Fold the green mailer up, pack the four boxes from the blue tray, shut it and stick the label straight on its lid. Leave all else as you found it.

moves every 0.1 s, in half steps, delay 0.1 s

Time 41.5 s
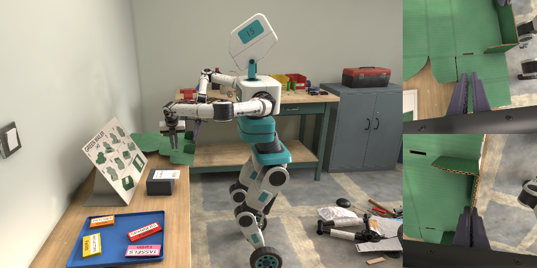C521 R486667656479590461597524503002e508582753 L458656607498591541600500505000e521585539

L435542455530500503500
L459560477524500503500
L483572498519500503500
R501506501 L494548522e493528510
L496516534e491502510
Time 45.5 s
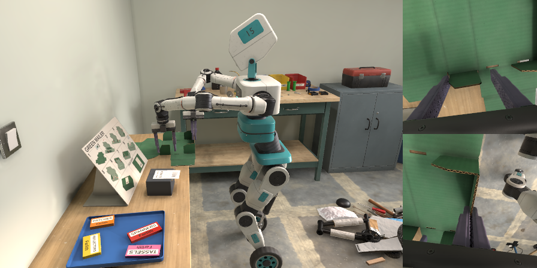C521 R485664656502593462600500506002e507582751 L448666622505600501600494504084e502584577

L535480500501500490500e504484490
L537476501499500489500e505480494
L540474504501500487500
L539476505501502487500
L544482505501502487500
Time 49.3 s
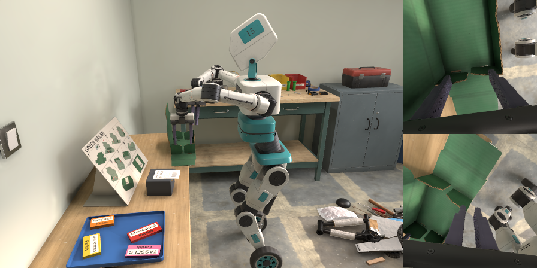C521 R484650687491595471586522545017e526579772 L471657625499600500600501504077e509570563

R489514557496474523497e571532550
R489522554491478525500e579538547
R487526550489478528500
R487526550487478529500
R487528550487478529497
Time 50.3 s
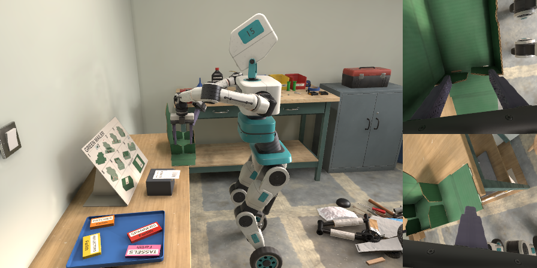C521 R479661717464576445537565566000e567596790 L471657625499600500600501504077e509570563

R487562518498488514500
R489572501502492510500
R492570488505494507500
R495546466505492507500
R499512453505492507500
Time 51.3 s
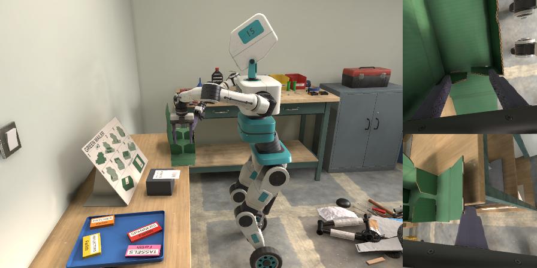C521 R476670711461569439509569572000e562596789 L470657625499600500600501504077e509571563

R482438460503488511540
R480446447498488509540
R484460437492492506540
R492474431492496503524
R500486428494500500500
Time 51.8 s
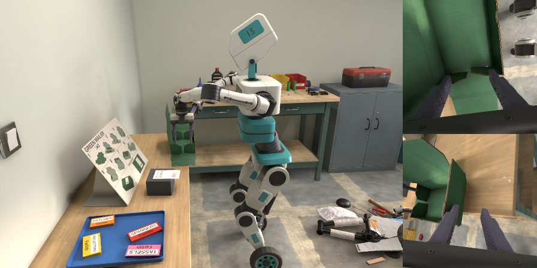C521 R473655699462566436496569573046e556594788 L470657625499600500600501504077e509571563

R503498430
R505508435503500500500
R504516445517498499500
R505518453531498501496
R502516462537500504500
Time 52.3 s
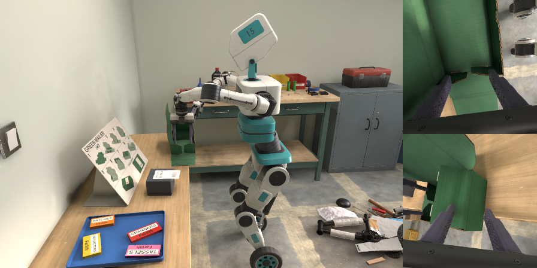C521 R473655682462568438496566575061e542592783 L470657625499600500600501503077e509571563

R501516469538500502493
R499518477538500502500
R498520485538500502496e426468433
R498520493537500501500e435466431
R497524497537500501493
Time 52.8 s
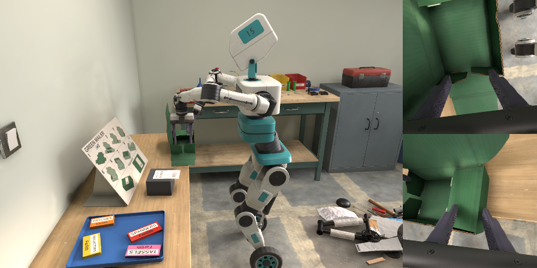C521 R474658674459584465495536593050e520584768 L470657625499600500600501503077e509571563

R499532501537500501500
R499540501534498501492
R497544506527498500500
R499540507520500499489
R496524513
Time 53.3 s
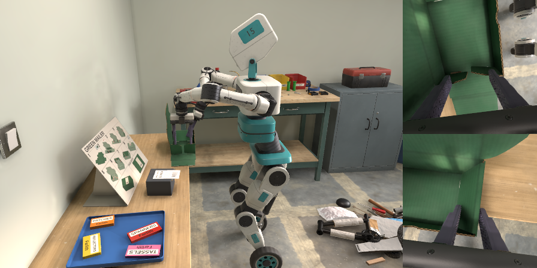C521 R473665675457590494494504600036e507579750 L470657625499600500600501503077e509571563

R496512510500498497490
R494506516
R492504517501500499490
R494502516504502498490
R495502512506502500490
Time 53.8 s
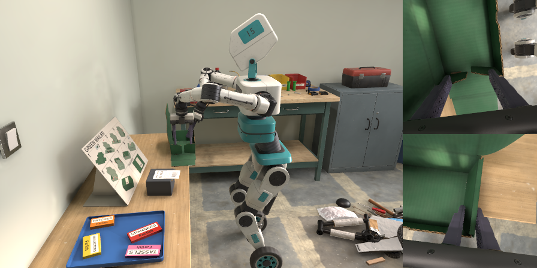C521 R473666677457590495494502600020e507580751 L470657625499600500600501504077e509571563

R496504510506500500491
R496504507504500498493
R497506506504500498494
R497504503503502500495
hold
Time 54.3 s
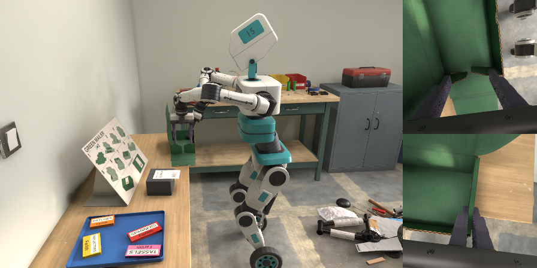C521 R473666678457590497494500600009e507579751 L470657625499600500600501504077e509571563

hold
L508490500501484499490
L517466502501468499483
L512464514500464500500e507472507
L507482525499462499481e497480524
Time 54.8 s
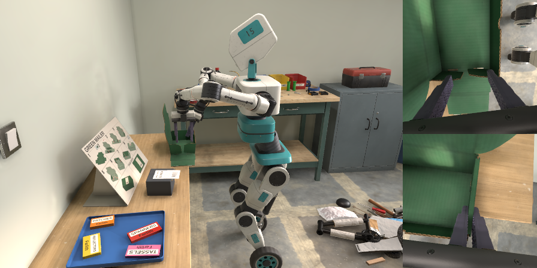C521 R472666678457590497494500600008e507579750 L473652625500600501598500519061e510569562

L503496532499462499500e493486532
L502498534500462500492
L500496535500462500500
L500496535500464500493
L500496535500464500500
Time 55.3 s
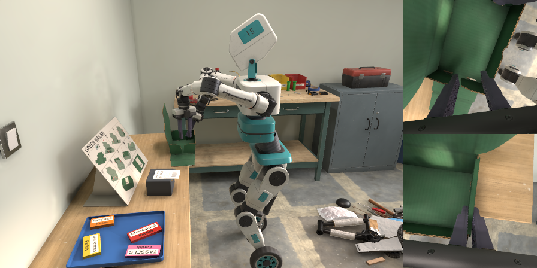C521 R472666678457590497494500600008e507579750 L474651634500600500585500553037e509565570

L499498534501462501492
L497498533501462501500e497488530
L498498536501464499494e496490534
L492498541504464498500e495498536
L488500549507462498495
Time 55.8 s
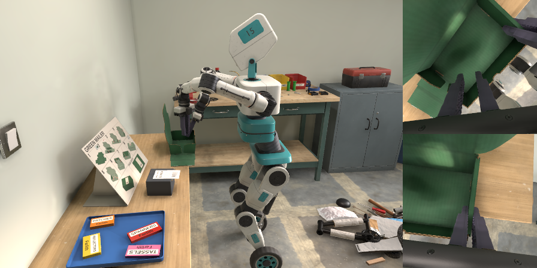C521 R472666678457590497494500600008e507579750 L473650644500600500561499579023e508562579

L484498553507462498500
L483498555507464498494
L482500553507464498500
L479500554507464498495
L479498554507464498500e497506543
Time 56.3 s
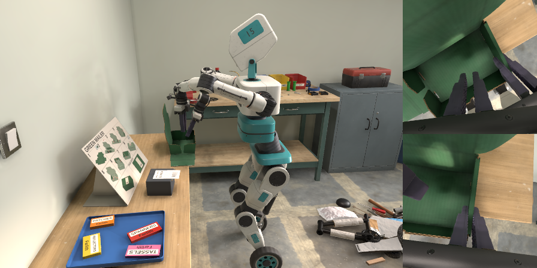C521 R472666678457590497494500600008e507579750 L469649658501600507529493595005e506565590

L479498554508464500494e499502543
L477500552508464500500
L479504551507466498500
L477518549506476500500
L478532542503488500500
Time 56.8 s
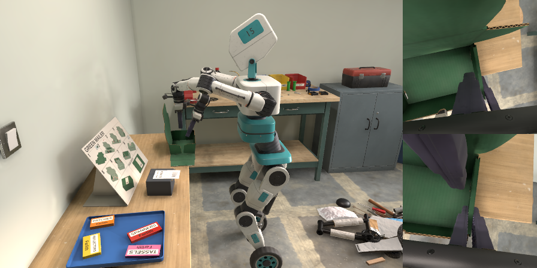C521 R472666678457590498494500600008e507579750 L463649673500599513496487599000e505568602

L484536523
L495532506501498501500
L500528497
R497506503500500500508 L500530494
R493510499499498499500 L501532493
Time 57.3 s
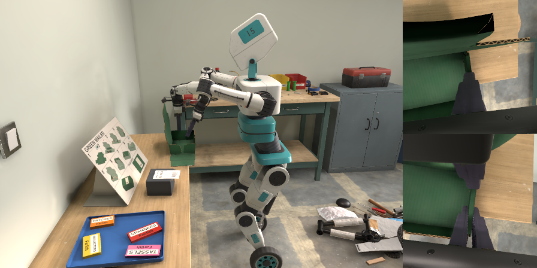C521 R472666678457590498494500600008e507579750 L461655677498599515492485599000e504574607

R489516498500496500500
R489520498
R489524498
hold
hold
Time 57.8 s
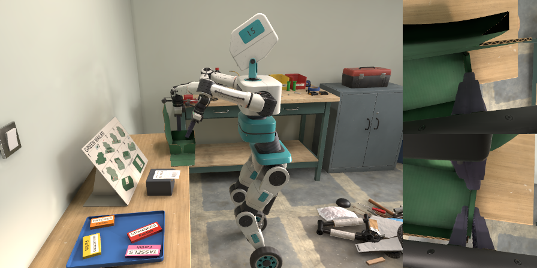C521 R472667678456590498494500600010e507580750 L461656677498599516492484598000e504574606

L501530496
hold
R494514497498498496500
hold
R494514497
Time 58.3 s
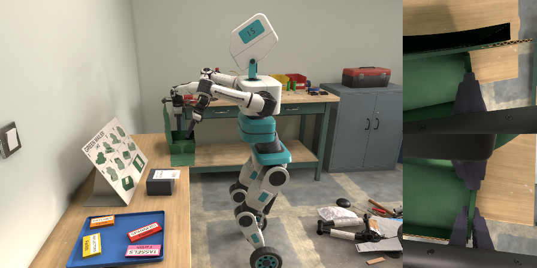C521 R472668678457590498493499600010e506581750 L461656677498599516492484598000e504574606

hold
hold
hold
R493510499499500499490 L500512500496504499500
R493508499 L501496499e505490507
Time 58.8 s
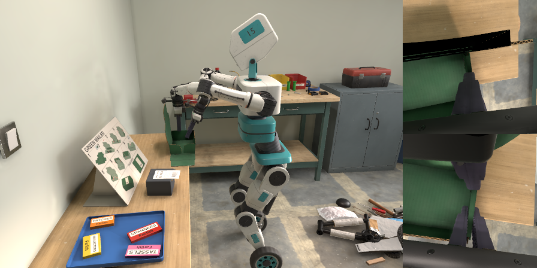C521 R472668678457590498493500600009e506581750 L461656677498599515492485598000e504574606

L514474475500502503500e507458463
L527456443506500508500e511432413
L530466416511498512500e519432383
L527488404512496514500e527446374
L527496398512496514500e534460375
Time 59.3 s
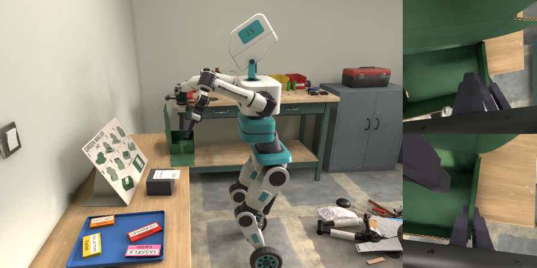C521 R471668678457590497493500600009e507581750 L466649663491598519494480598000e507563591

L527496398512496514500e543468380
L526498400511496515500e554476387
L526498400511496515500
L527500401511496512500e563522376
L526504402512498514500e567560366
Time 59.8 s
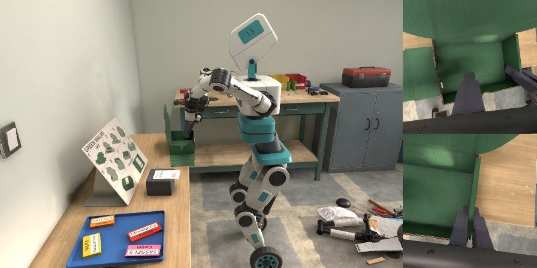C521 R471668678457590497493500600009e507581750 L473648636476592530494467594000e520555558

L525514401511502515500e578590366
L523522402509506516500e593608376
L522532404511508518500
L522536407511510518500e623594420
L522538407511510518500
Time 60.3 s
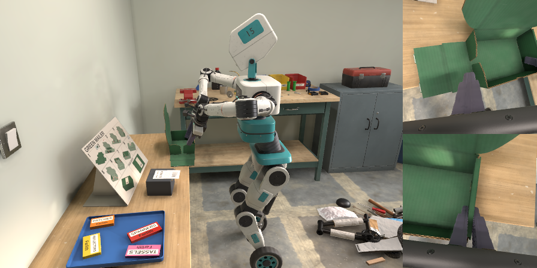C521 R471668678457590497493500600009e507580750 L480653609463583542504456590000e544578523

L522538407511510518500
L522538407511510518500
L521540411509510516500
L512554436508506512500
L501570463506502505500
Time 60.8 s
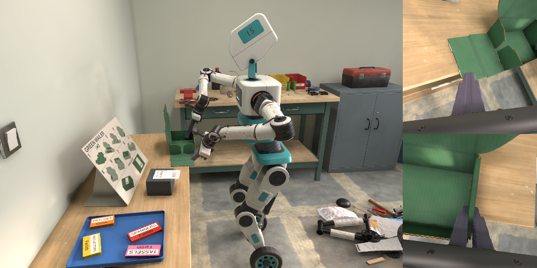C521 R471668678457590497493500600009e507580750 L486664585455571554520449583000e579597514

L494576489503498500500
L489570509503494497500
L492546530503492494500e449498503
L495514544504492493500e463504502
Re499496499 L495476539505492494500e487502502
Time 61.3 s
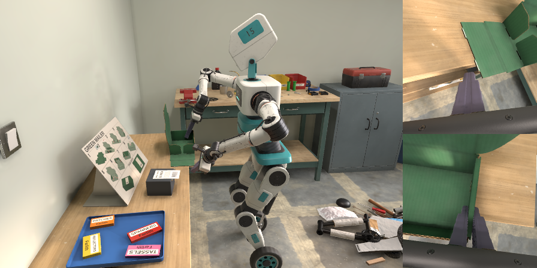C521 R471668678457590497493500600009e507580750 L484680587454569556516445582000e572596514

L493448523505492494510e507496501
L493436520507492493508e508494500
L489432525507492493531e503496500
L482434529508490491500e489494501
L474436535511488491540e473490503
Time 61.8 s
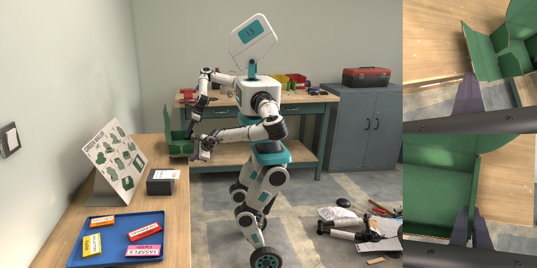C521 R470668678457590498494500600009e506580749 L482665593454569556505439579004e572596514

R500506497499498499500 L468444547515490492540e458490502
L469456558517494493540e449490506
R504506493 L480474570514496496531e444492509
L488482573508498500500
L494496570
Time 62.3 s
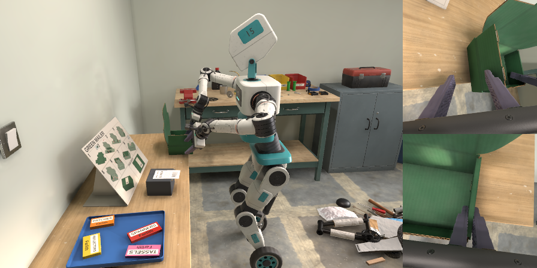C521 R470668678457590498495500600009e506580749 L476654608454565560495430572061e561593516

L495506565499500501500
L497514557484500499500
L497516545470500497496
L495514539464500498500
L496514531463500496493
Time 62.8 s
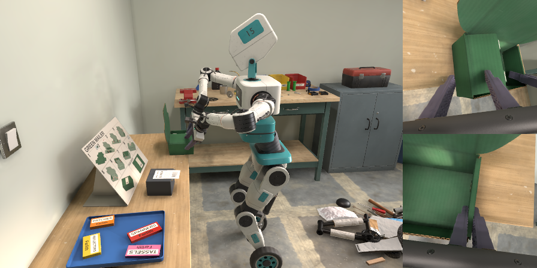C521 R470668678457590498494500600009e506580750 L475656623454573551495441581061e542591523

L498516523462500498500e416466564
L498518517462500498490
L499520507463500496500
L499524501463500496493
L500530497463500496500
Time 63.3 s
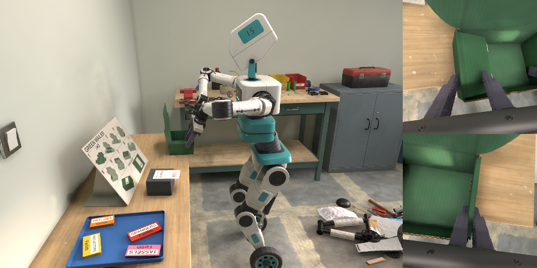C521 R470668678457590498494500600009e506579749 L475660628456587521494473596045e521583540

L501538499466500496491
L501544493471500496500e463496559
L501542496481502497490
L499524489490500496500
L498512490500500497490
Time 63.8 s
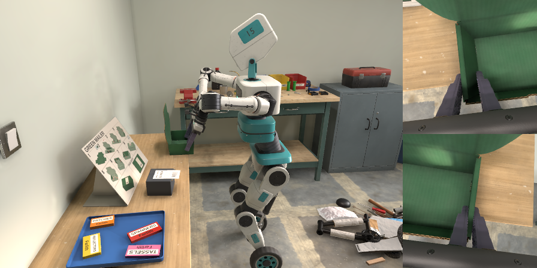C521 R470668679457590498494499600009e506579749 L475667626457590497494500600027e509580557

L496504486501500499490
L496502483499500499490
L495502485499500499490
L497502489496500499490
L497502492496498499491
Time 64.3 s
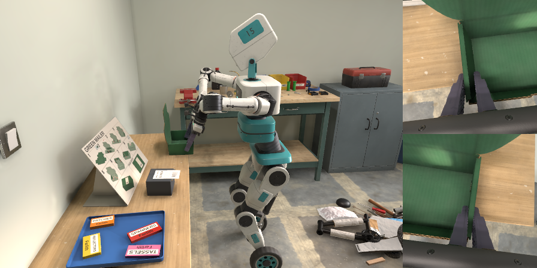C521 R470668678457590498495500600009e506580749 L474666624457590500494497600016e511580554

L498504493496498499492
L497504495496500499493
L498504496496500499494
L499504499499498499495
R503506497500496497517 L499504499499498499495
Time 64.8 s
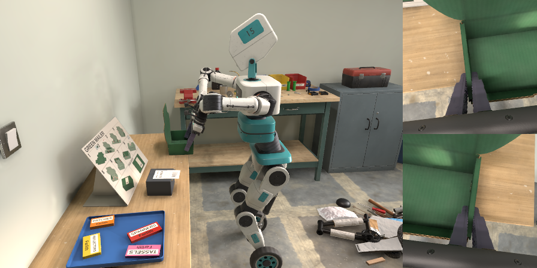C521 R470668678457590498495500600009e506580749 L474666623457590498495499600008e511580554

hold
hold
hold
hold
R500502500
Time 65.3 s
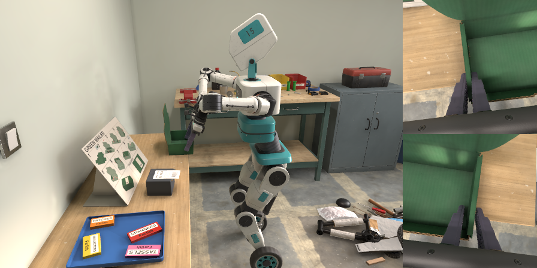C521 R471669678458591498494500600026e506580749 L474666623457590498494500600008e511580555

R496490502
R486462501500500500500
R477436498500502500500
R476426494500504500500
R478436480498502496494
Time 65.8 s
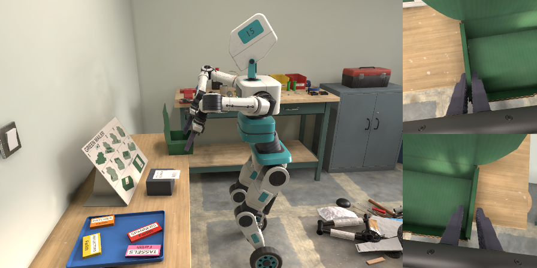C521 R467659678458591497495500600026e508576750 L474666624457590498494500600008e511580555

R486460441496500486500
R491482406494500476488
R497492390493498472500
R497494390493498472495
R498494391492498474500
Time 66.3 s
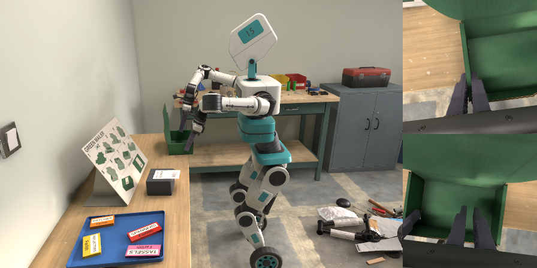C521 R465650657475597493495506600007e502573735 L474666624457590498494500600008e511580555

R498494391493498475493
R496494391493498475500
R495500398492498476500
R489518420494500486500
R484532446496500496500
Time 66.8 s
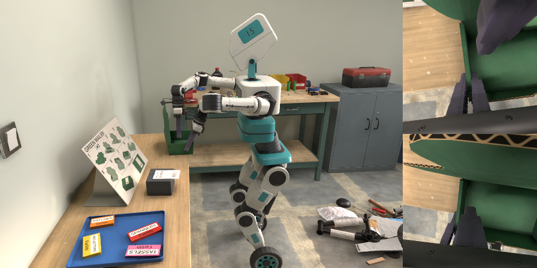C521 R464650628500599487496513599000e497580707 L474666624457590498494500600008e511580555

R487536475
R491532498
R496528504
R498532509 L497506497500500500508
L489510498501502499500
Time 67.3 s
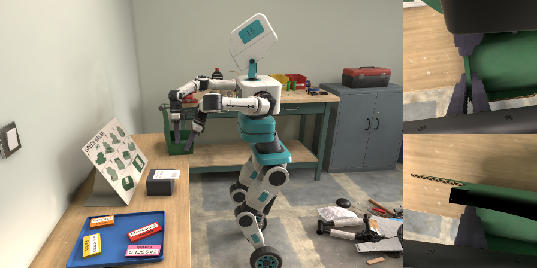C521 R462655623500599485495515599000e497585699 L474666624457590498494500600008e511580555

R498534509 L483516498501504499500
R496534507504500498500 L483522498
R497530506 L483522498
L487520499
hold
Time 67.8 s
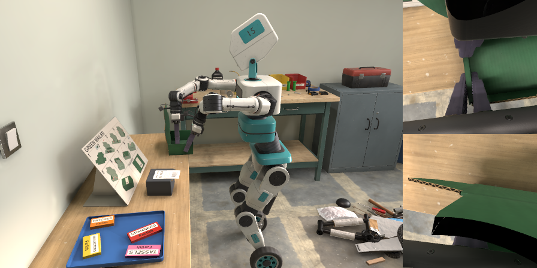C521 R462656623500599484496516599000e497586700 L473668623457590498495500600009e510581555

L490514499
R497528506
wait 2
R497512500504496498500 L491510498500496500490
R497494503504492498500 L491508498500492500500
R499476534506492500500e501472525 L491506498
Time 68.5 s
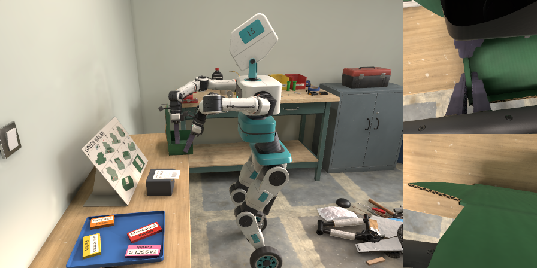C521 R462656623501599485495515599000e497586699 L473668624457590498494500600009e510581555

R500462575509498502500
R495472601514500502500
R489492611518500500500
R486502614521500500500
R486502617520500502500
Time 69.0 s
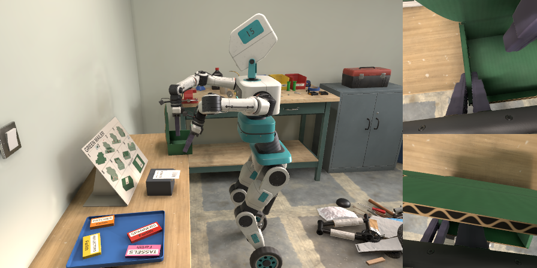C521 R461650643500600495491505600000e497579712 L472668624457590497492500600008e510581556

R488500615520500502500
R486504611521500500500
R484522590516500501500
R484542563508500500500
R489546533
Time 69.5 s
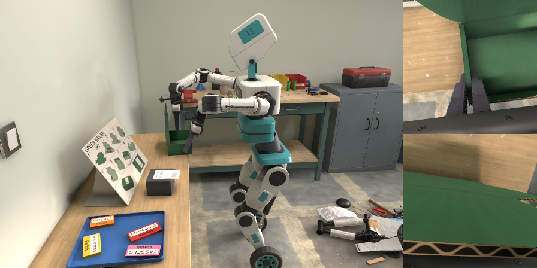C521 R458652672499599512492488599000e499577727 L472668624457590497492500600008e510581556

R496536510
R500530503
hold
hold
R508484510e506482508
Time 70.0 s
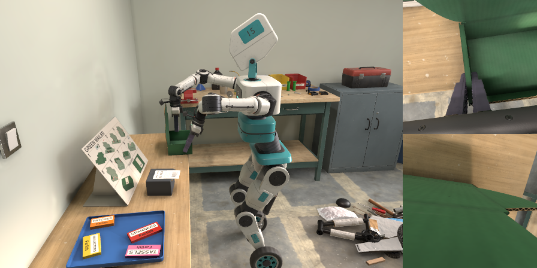C521 R456656676498599513492486599000e499580729 L472668624457590497492500600008e510581556

R517442518
R531414528496506502500
R547416537492512503500 L497506495
R553426545490516502500 L486504479
R556430548490516502510 L473502465500500497500e516492474
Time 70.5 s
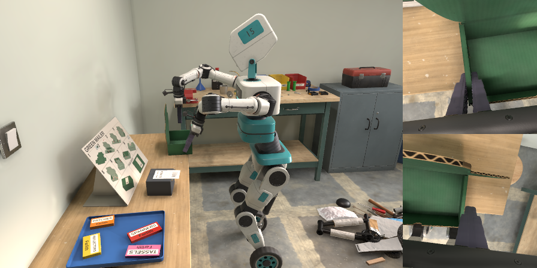C521 R463641682497599511496489599000e504571739 L472668624457590497492500600008e510581555

R558432552490516502507 L467502456500502497500
R558434555490516502510 L468504458
R554436559490514502500 L471506460500500500500
R553436561490514502516 L474506463500500500519
R554438562490516499500e568494562 L483506477
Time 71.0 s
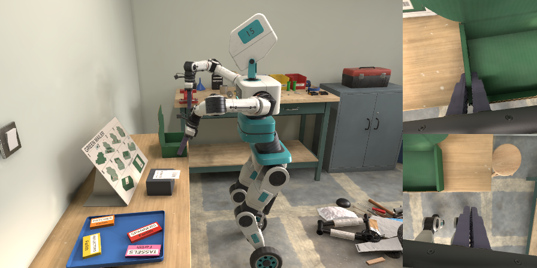C521 R479623697494600501510499599004e519566761 L464668614457590498494500600008e514581548

R554438562490516499518 L494502492
R553438561490514502500 L501474499499500499500
R553438561490514502524 L503440500
R556436564492514500500 L507422501e517456493
R551440560492514500500 L513424498501498499500
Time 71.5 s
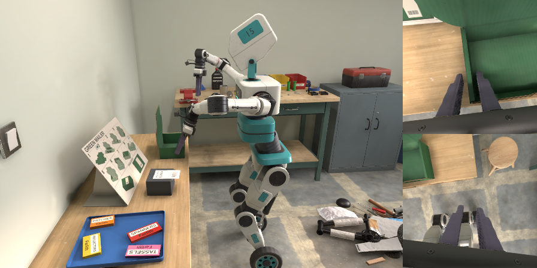C521 R493606714491599492524510597028e538568776 L462662611457590498495500600027e517579546

R530464535 L527428484503490494500
R509488511499504499500 L545432468504482490500
R500498500501502499500 L558440453506476487500
L571448445506472484507e554480457
L579456439508470483500e561486456
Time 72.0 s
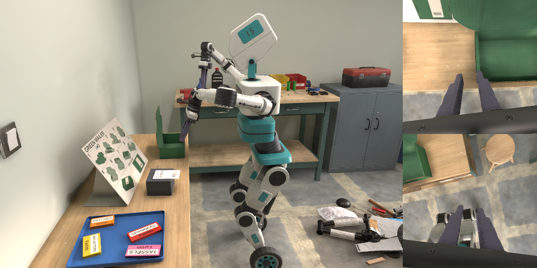C521 R500598722490599489531514594028e546570781 L471642605463593496483497598027e526570539

L583466438508470483521
L584478436508470483500
L586486435506470481514
L589490434506470481500
L589492434506470481514
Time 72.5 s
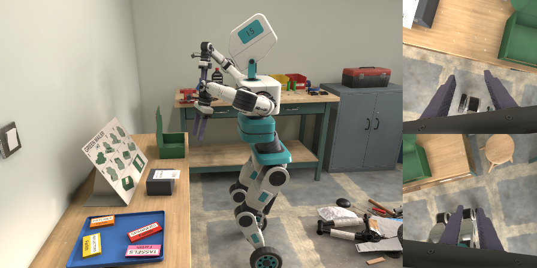C521 R501598722490599489531514594028e546570781 L494634588479598496456495590062e545571525

L589492434506470481500
L589492437508470483514
L589492437506470484500
L582492439505472483500
L550496462504482487500
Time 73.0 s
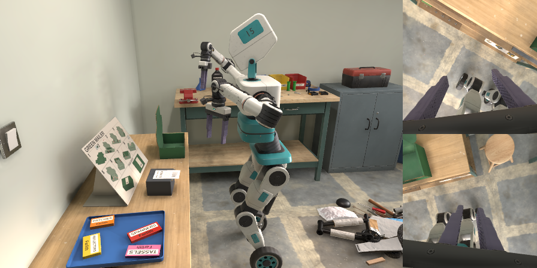C521 R501598722490599489531514594028e546570781 L518631570494600499433497574090e568585515

L518500486
hold
hold
hold
B500500504
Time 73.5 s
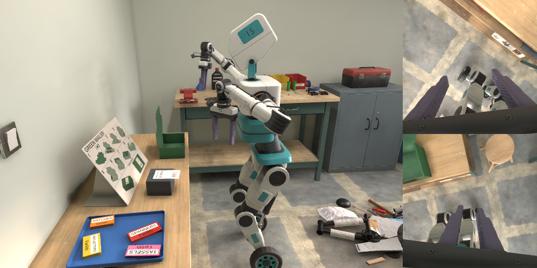C521 R500598722490599489531514594028e546570781 L524630565500600501427499568090e573590514

B500500511
B501500519
B501500526
B501500534
B501500541
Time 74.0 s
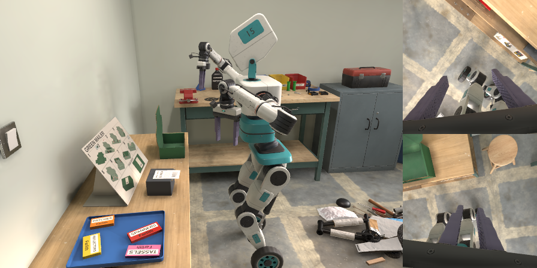C521 R497598717491599488526514596028e539570778 L529630562500600501423500564090e580589514

R500500497 B501500548
L501500499 B502500554
B502500559
B502500564
B502500569
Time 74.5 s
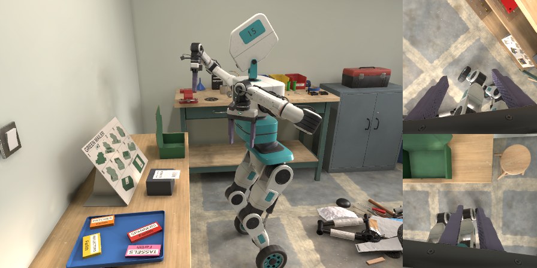C521 R485598698493599487507514599028e515570766 L546630552500600501413500549090e606590515

B502500574
B502500577
B503501579
B503501580
B502500582
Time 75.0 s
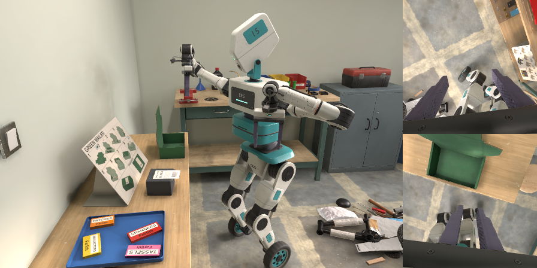C521 R475598667497599486479514597028e484570741 L575630544499600501402499522090e643590525

L501500501 B502500582
B502500582
B503500580
B503500578
B502500576
